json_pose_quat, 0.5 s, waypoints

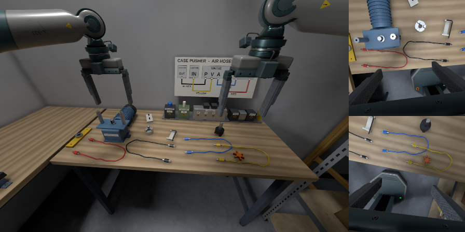R 472 -212 1163, 0 0 -100, 0 -100 0, 128. L 584 270 1141, 0 0 -100, 0 -100 0, 128. Base. Camera 138 6 1362, 84 1 -55, 2 -100 0
{"right": {"position": [0.472, -0.212, 1.163], "rotation": [0.002, 1.000, 0.000, 0.001], "gripper": 0.128}, "left": {"position": [0.584, 0.270, 1.141], "rotation": [0.002, 1.000, 0.001, 0.001], "gripper": 0.128}, "base": [0.000, 0.000, 0.000]}

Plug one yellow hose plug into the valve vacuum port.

{"right": {"position": [0.476, -0.216, 1.160], "rotation": [0.000, 1.000, 0.000, -0.001]}, "left": {"position": [0.588, 0.265, 1.140], "rotation": [0.000, 1.000, 0.001, -0.001]}, "base": [0.081, -0.089, 0.087]}
